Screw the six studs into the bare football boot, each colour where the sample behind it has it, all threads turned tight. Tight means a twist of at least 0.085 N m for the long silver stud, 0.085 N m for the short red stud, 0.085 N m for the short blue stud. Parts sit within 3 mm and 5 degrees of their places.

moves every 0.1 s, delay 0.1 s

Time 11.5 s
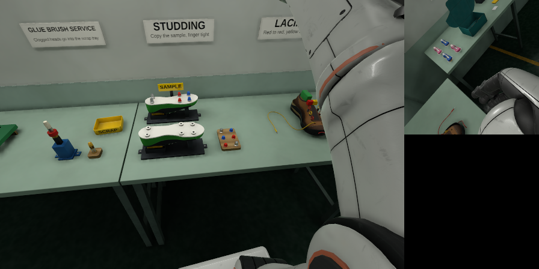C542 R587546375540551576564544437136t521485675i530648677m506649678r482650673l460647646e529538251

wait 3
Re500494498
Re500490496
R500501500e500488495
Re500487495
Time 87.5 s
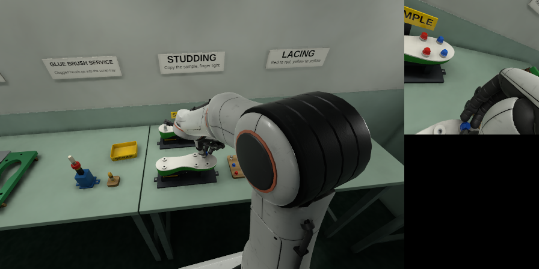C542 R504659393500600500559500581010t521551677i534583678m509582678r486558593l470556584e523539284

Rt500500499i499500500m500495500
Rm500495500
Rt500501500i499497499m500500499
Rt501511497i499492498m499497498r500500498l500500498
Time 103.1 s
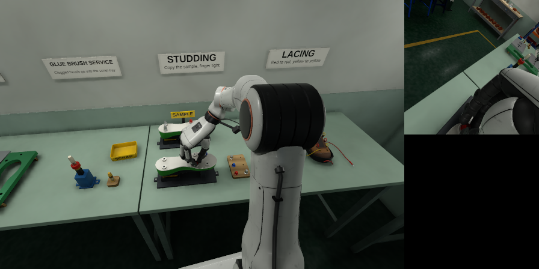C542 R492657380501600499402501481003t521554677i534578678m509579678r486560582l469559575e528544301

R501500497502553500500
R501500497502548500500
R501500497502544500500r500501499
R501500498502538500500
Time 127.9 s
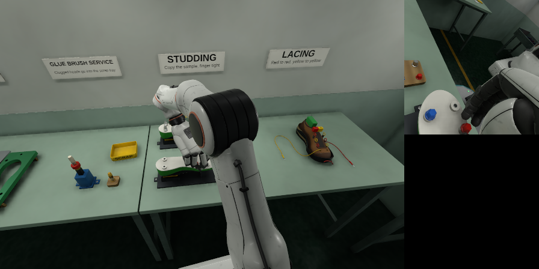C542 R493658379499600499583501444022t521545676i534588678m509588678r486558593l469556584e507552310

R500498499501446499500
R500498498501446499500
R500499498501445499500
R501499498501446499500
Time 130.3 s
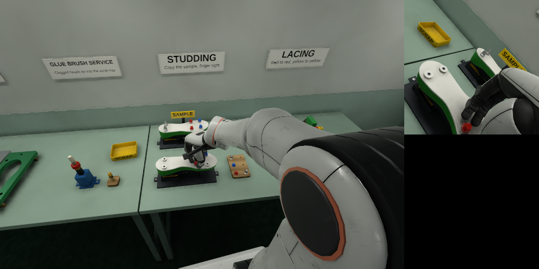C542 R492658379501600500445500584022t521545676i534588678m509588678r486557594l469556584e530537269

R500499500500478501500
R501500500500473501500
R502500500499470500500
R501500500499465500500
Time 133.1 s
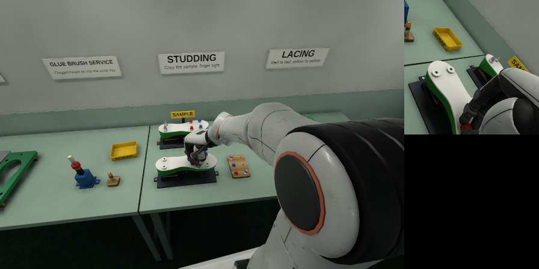C542 R493658378500600498445501583003t520553676i534577678m508578678r486559580l469559573e530537270

R500499499502516500500
R500499499501514499500
R500499499501512499500
R500499500501511500500
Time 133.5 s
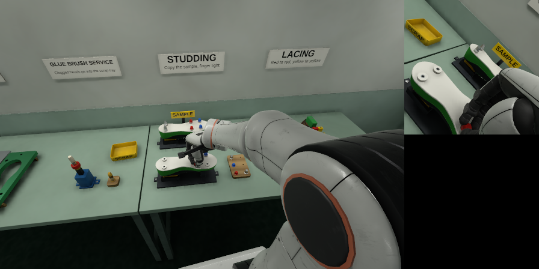C542 R493658378500600500465500593003t520553676i534577678m508578678r485560580l469560573e530537266

R500499499500511500500
R500499499500511500500
R500499500500512500500
R500499500500513500500
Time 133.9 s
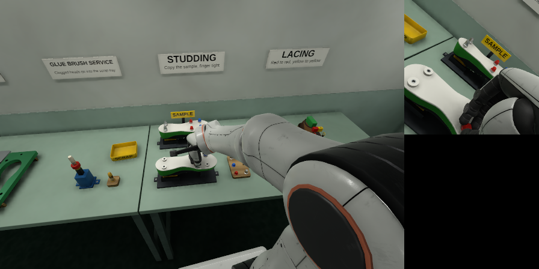C542 R492658378500600500481500598003t520553676i534577678m508578678r485560580l469560573e531537266

R500499500500514500500
R501499500500515500500t504509498r500501499
R500499500500519499500
R500499500500524499500
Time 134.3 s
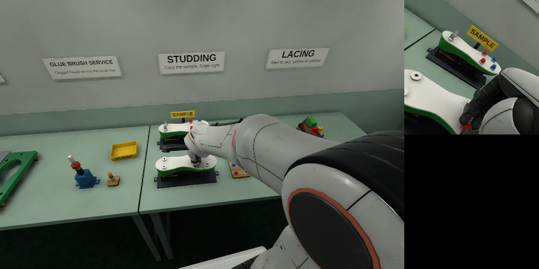C542 R493658378500600500505500600003t521553676i534577678m508577678r486561580l469560572e530537267

R500499500500527500500
R500499500500532500500
R500499501500540499500
R500499501499547499500
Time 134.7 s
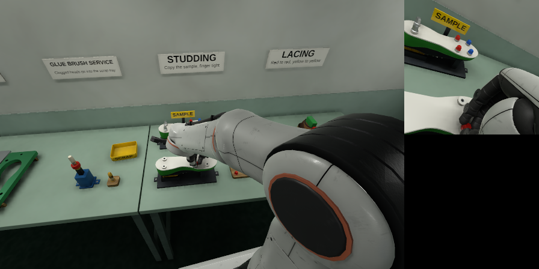C542 R492658379499600501552500585003t521553676i534577678m508577678r486561579l469559572e526537274

R501500500499551500500
R501500500499554500500
R501500499498555499500
R501500499498554500500
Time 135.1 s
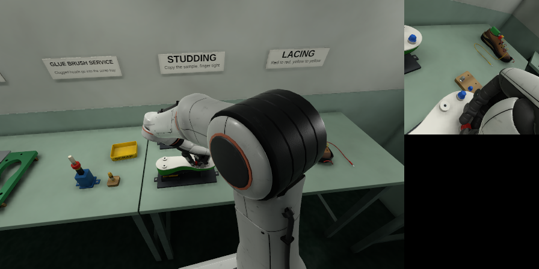C542 R493658379500600501597500524003t521553676i534577678m508577678r486561579l469559572e513542292

R501500499499555500500
R502500499499555500500
R502500499498555501500
R502500499499556502500
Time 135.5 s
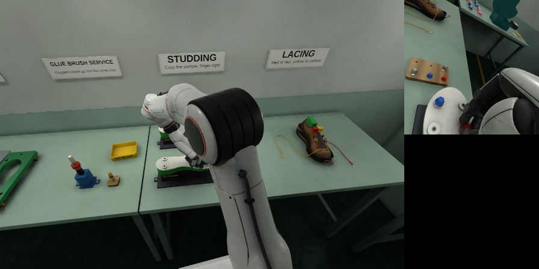C542 R493658379501600501584500445003t521552676i534577678m508577678r486561579l469559572e507552310

R502500499499556502500
R502500499499555502500
R502499499499553502500
R502499499500548502500t501506498i499497499m500496498
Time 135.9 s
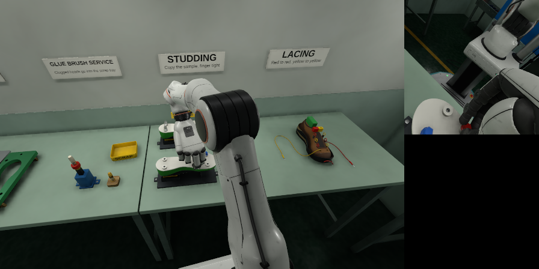C542 R493658379502600500516500401003t521553676i534577678m508577678r486561579l469559572e512557319

R502499499500538502500t500501500i500499500m500499500
R501499499500524502500t500499500i500501500m500501500
R501498499500512502500t501498500i500502500m500501500
Rt501498500i500503500m500502500
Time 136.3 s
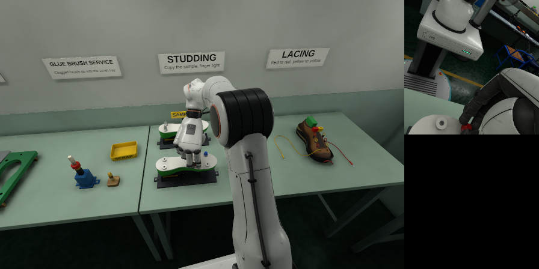C542 R493658379502600499477500403006t520551676i534578678m508579678r486561579l469559572e517556320

R500499499t501497500i500503500m500503500
Rt501494500i500509500m500509500r500499502l500499502
Rt501494500m500509499r500499505l500500505
Rt500497500m500506500r500498505l500498505
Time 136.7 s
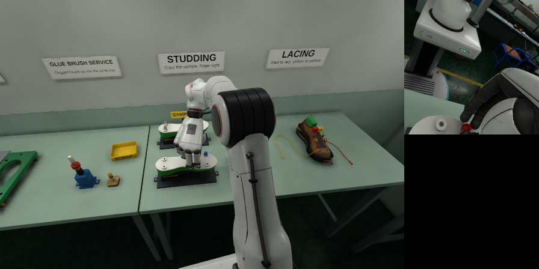C542 R493658379501600500476500403019t521545676i534586678m508586678r486560582l469559574e517556320

Rr500497509l501497508
R501499499500497501500r500499506
R501499499500487501500r500501505l501500504
R500499499500474500500r500500503l501500502
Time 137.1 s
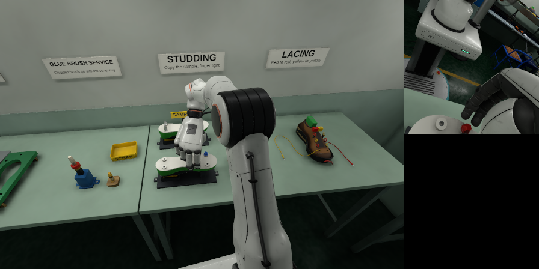C542 R493658379499600500485500401022t521545676i534588678m508588678r486558590l469556582e516556320

R499500499500461499500m501500500l501500502
R499500500500451499500i499500500r500499502
R499499499500446499500r500499502l500499501
R499499499500445499500
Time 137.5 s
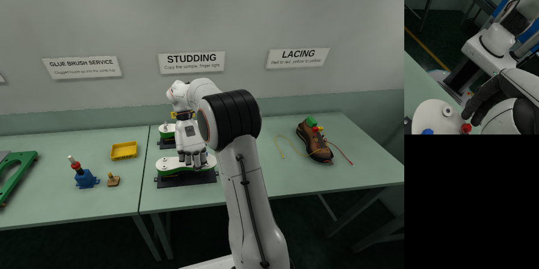C542 R493658379499600500551500414022t521545676i533588678m509588678r486557593l470556584e509556316

R500499499500445499500
R500499499500445499500l501500500
R500498499501446499500
R500498499501445499500
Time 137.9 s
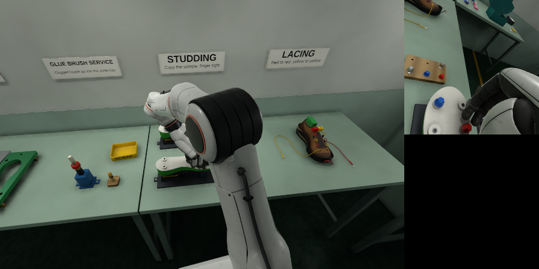C542 R493658379499600499598500478022t521545676i533588678m509588678r486557594l470555585e508548303

R500498498501445499500
R500498498501446500500
R501498498501447500500
R501498498501448500500
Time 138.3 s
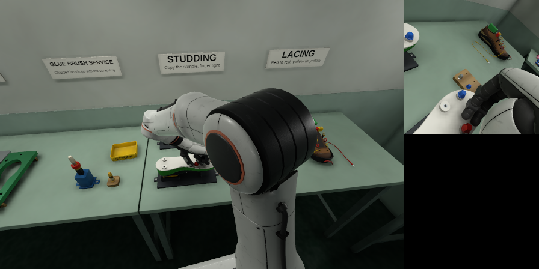C542 R493658379500600499582500557022t521545676i533588678m509588678r486557594l470555585e518540285

R501499498501451500500
R501499498501453501500
R501499498501460501500
R501498498501469501500
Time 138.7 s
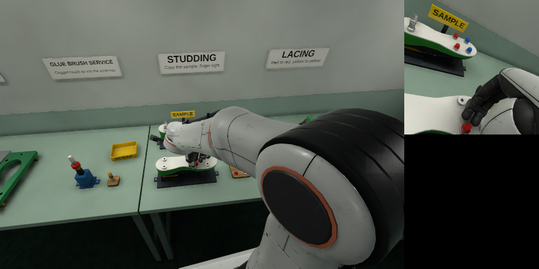C542 R493659379501600499528501596022t521545676i533588678m509588678r486557594l470555585e528537270

R500499498501473501500
R501499499501477501500
R501498500501482501500
R501498500500485501500
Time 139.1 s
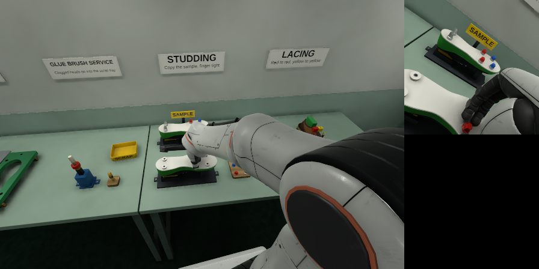C542 R493658378501600500493501600022t521545676i533588678m509588678r486557594l470555585e531537266

R501499500500486501500
R501499501501488501500
R501499500500489501500
R501499500500489500500
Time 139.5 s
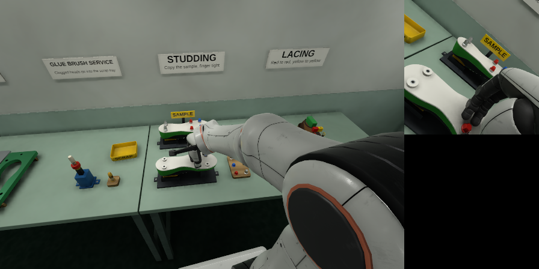C542 R492658378500600499474501596022t521545676i533588678m509588678r486557594l470555585e531537266

R501499500500489500500
R501500499500488500500
R501500499500487500500
R500500500500487501500
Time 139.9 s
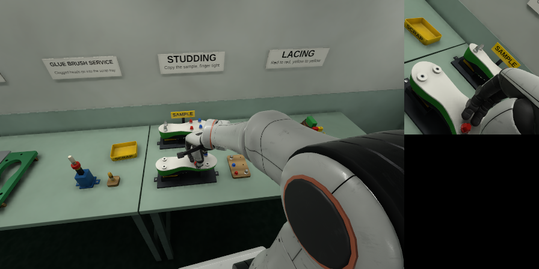C542 R493658378501600500457501590022t521545676i533588678m509588678r486557594l470555585e530537267

R500499500500484501500
R501499500500482500500
R501499500500479500500
R500499500500474501500
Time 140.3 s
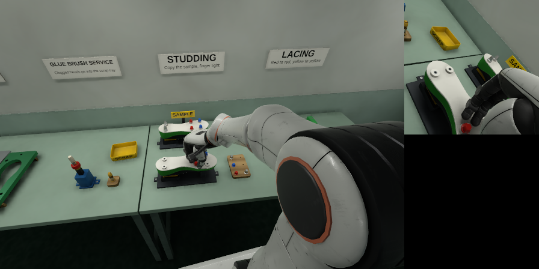C542 R492658379501600500434500575022t521545676i533588678m509588678r486557594l470555585e530537272

R501499500499470501500
R501500501499464500500
R501501501499457500500
R501501501499452500500
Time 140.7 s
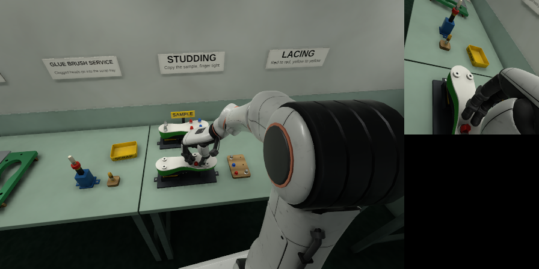C542 R492658379500600501405500531022t521545676i533588678m509588678r486557594l470555585e529539286

R502502501499449500500
R501502501498453500500
R501502501498465500500
R501501500498477499500t500504500i500496500m500495500
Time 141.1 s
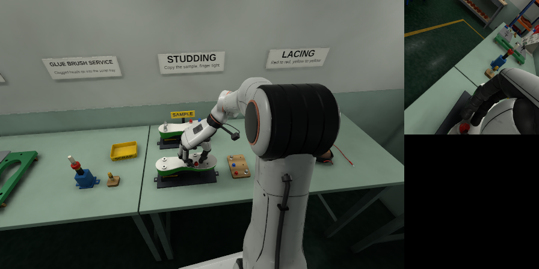C542 R492658380499600501406500465022t521545676i533588678m509588678r486557594l470555585e528545304

R501500499498489499500
Rt500504500i500495500m500494500
R501500499t500504500i500495500m500494500
Rt500504500i500495500m500494500
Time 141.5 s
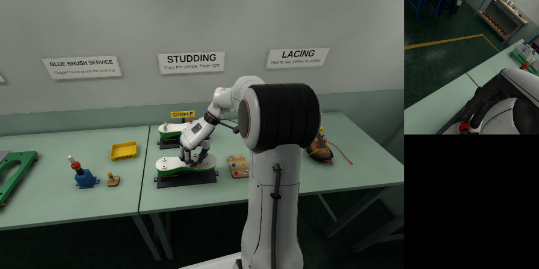C542 R492658380500600500410500456011t521549676i533583678m509582678r486557594l470555585e527547308

Rt500504500i501500500m500494500
Rt500499500i500501500m500494500
Rt501507498i499494498m499497498r500500499l500500499
Rt502516495i498490497m499493496r500500496l500500496
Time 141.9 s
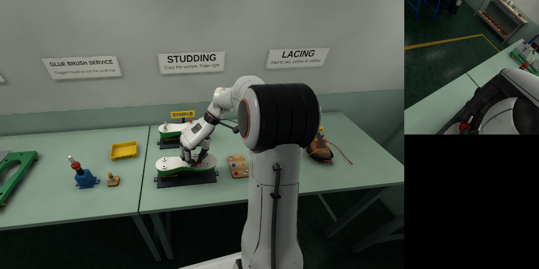C542 R492658380500600500410500457007t521551677i534582678m509576679r486557594l470555584e527547308

Rt502519494i498489497m499492495l501501496
Rt502515495i498491497m500496498r500500496l501501496
Rt502517494i498489496m500497498r500500496l501501496
Rr500500496
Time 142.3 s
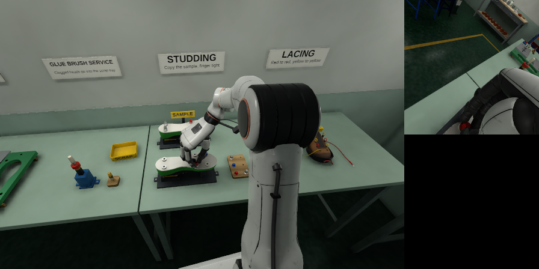C542 R492659380500600500410500457003t521553676i534581678m509573676r486557588l470556579e527547308

Rr500501496l501501497
Rr500501496l500501497
R500499498500504500500
R501499498500514500500r499501496l500501497
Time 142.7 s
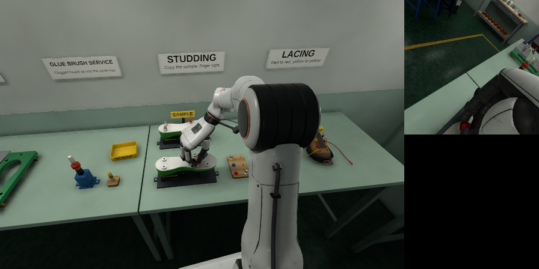C542 R492659380500600499409500459002t521553676i534581678m509573676r486558583l470558575e527547307

R501500498501526500500t503518494i497489496m499496498
R501500499501539500500t504520493i497487495m499494497r499502498l500501498
R501501499501548500500t505522492i497486495m499493497r500502498l500501499
R501501499501551500500t506523491m500493497l500501499
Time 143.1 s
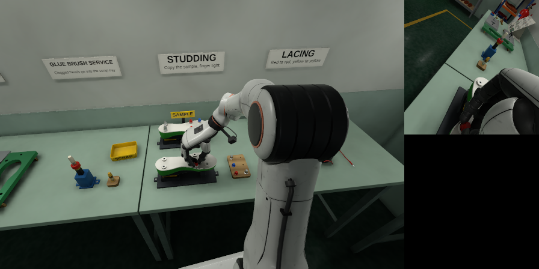C542 R492659380500600499401500511000t518555675i535580678m508571675r486559581l469559573e529541294

R501501498502549500500t507524491i496485495r500502499
R501501498502541500500m500494497
R501501498502534499500
R500501498501529499500
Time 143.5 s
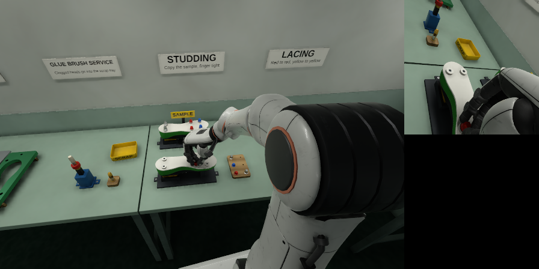C542 R493659379499600499427500569000t518555675i535580678m509571675r486561580l469560572e529537276

R500501498501524499500t509523492i496484494
R500501499501520499500
R500501499501517499500
R500501499501515499500
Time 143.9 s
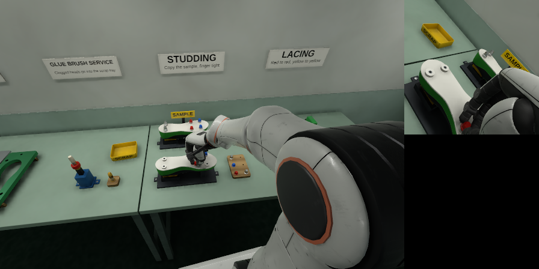C542 R493659379499600499453500588000t518556675i535580678m509570675r486561580l469560572e530537269

R500501499501513499500
R500501499500511499500t510523491i495483493
R500501500500511499500
R500501499500511500500
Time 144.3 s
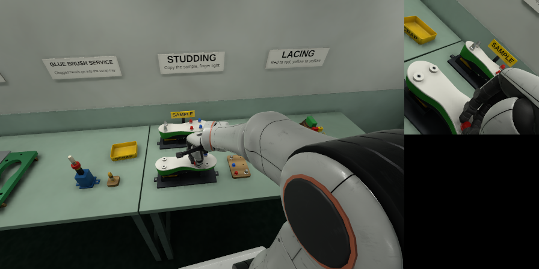C542 R493659379500600500471500596000t518555675i535580678m509570675r486561580l469560572e530537267

R500501499500510500500
R500502499500510499500
R500502499500512499500
R500502499500513499500t511523491
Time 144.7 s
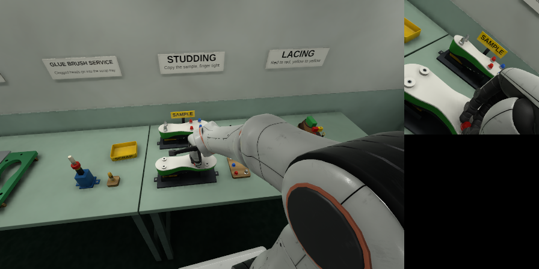C542 R493659379499600500487500599000t519555675i535580678m509570675r486561580l469560572e531537266

R500502499499516499500
R500502499499519499500
R500501500500522499500
R500501500500528499500
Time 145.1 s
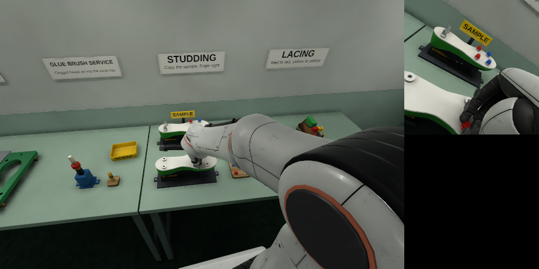C542 R493659379499600500515500599000t519555675i535580678m509570675r486561580l469560572e530537268

R500501500499537499500
R500501500499544499500t512523491i495482493m499494497
R500501500499548499500
R500502500499550499500
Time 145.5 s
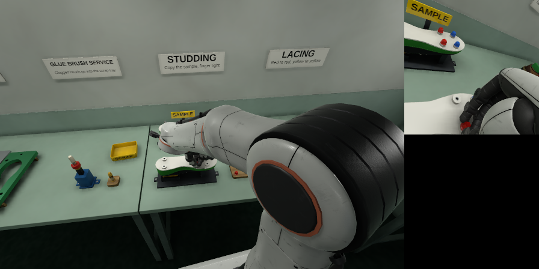C542 R493659378499600501570501572000t519555676i534581678m508569675r486561580l469560572e522538279

R500502500499553499500
R500501500498554499500
R500501500498553499500
R500502500498553499500
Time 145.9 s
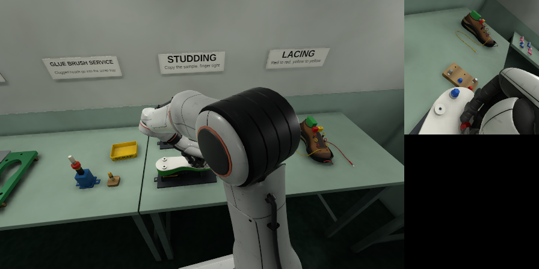C542 R492659378500600501600500500000t520554676i533581678m508567674r486561580l469560572e510545297

R501502500499553500500
R501502501499553501500
R501501501499550501500m500498499
R501501501499546501500
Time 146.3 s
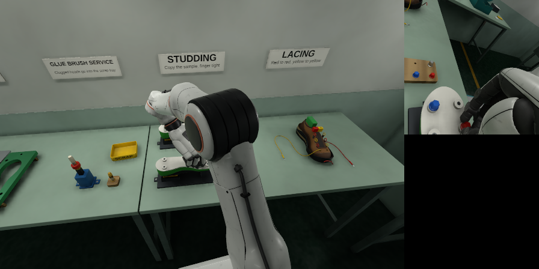C542 R492659378501600501571500430000t521554676i533581679m508566673r486561580l469560572e507554313

R502501500499539501500
R502501500499530501500
R502501500500521501500
R502501500500513501500
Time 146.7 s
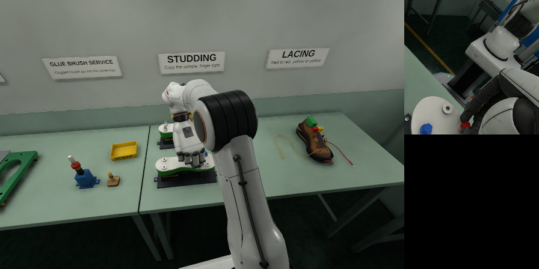C542 R492659379501600500532500405000t521554676i533581679m508566673r486561580l469560572e510557319

R502501499500506501500
hold
hold
hold
R501500499t507517494i497486495
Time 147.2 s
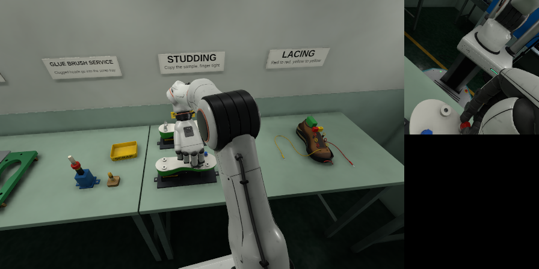C542 R492659379500600500526500404000t521554676i533582679m508566673r486561580l469560572e511557319

R502498499t502505499i499496499m500499500
R503497500t500499500i500501500m500501500
R504497500t500499500i500501500m500502500
Rt500499499i500502499m500503500
Rt500498500i500502500m500504501
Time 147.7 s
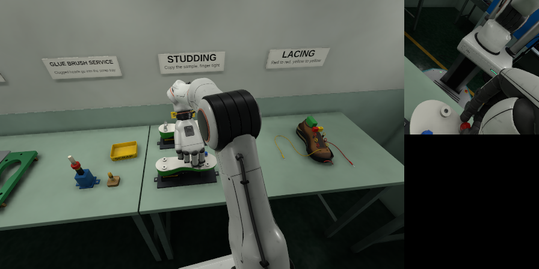C542 R492658379500600500526500404002t521552676i534583679m508567672r486561580l469560572e511557319

Rt500494500i500506500m500513503r500499502l500499502
Rt500491500i500505500m501520504l501497504
Rt500495500i500503499m501525505r500497509l501497508
Rm502523506r500498506l500499505
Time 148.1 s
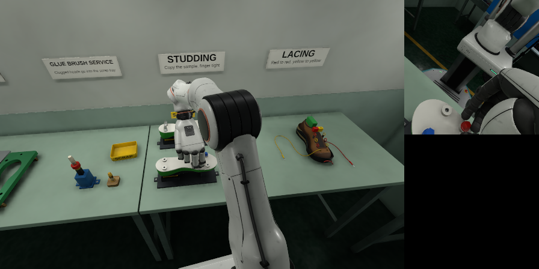C542 R492658379500600500526500404021t521544676i534589678m508584675r486559584l469557577e511557319

Ri500499500m501511504l500499503
Rm500498501r500500503l501500502
Rm500493499l501500502
Rt500500501r500500503l501500502
